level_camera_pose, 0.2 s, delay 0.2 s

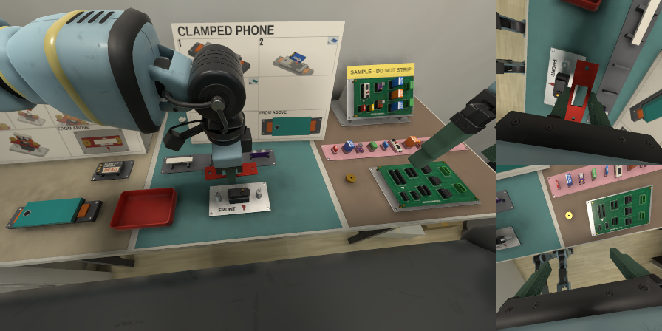R 306 198 151, 0 100 0, 99 0 10, 110. L -39 334 214, 0 100 0, -12 0 99, 33. Base. Camera 415, 0 83 56, 100 0 0
R576549288500600500599500510110 L490584303500600500488500599033 B500500500

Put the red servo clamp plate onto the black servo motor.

L495587294500600499490501600000
